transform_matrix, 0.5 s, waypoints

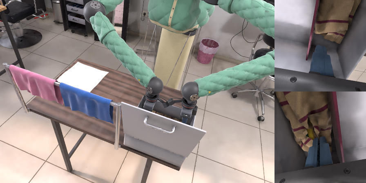R 673 275 805, 0 0 -100, 96 28 0, 2. L 628 464 853, -3 10 -99, -96 -28 0, 0. Camera 1330 587 1653, -62 -38 -69, -60 80 10
right matrix: -0.277 0.961 0.001 0.673 0.961 0.277 0.002 0.275 0.002 0.002 -1.000 0.805; gripper: 0.002
left matrix: 0.278 -0.960 -0.031 0.628 -0.955 -0.280 0.102 0.464 -0.106 0.002 -0.994 0.853; gripper: 0.000

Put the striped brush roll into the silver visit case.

right matrix: -0.278 0.959 -0.051 0.663 0.961 0.277 -0.013 0.269 0.002 -0.053 -0.999 0.818; gripper: 0.004
